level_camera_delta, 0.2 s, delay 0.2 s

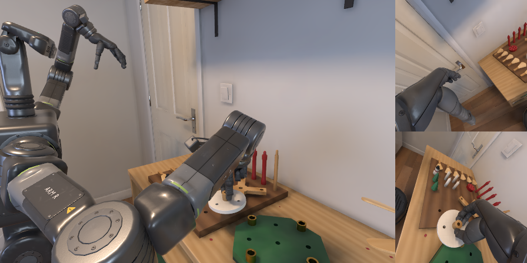R 66 324 546, 0 100 0, -2 0 100, 14, tips 15 31 124, 24 61 126, 6 57 124, -10 40 59, -21 40 54. L -377 -16 1043, 0 100 0, -86 0 -52, 96, tips 15 12 123, 21 -106 124, 4 -106 125, -13 -107 122, -28 -104 102. Base. Camera 437, -1 27 96, 100 4 0

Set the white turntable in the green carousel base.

R577517433500500500487t501508498i499494498m500499500r500501498l500501497 L500500500 B500500500
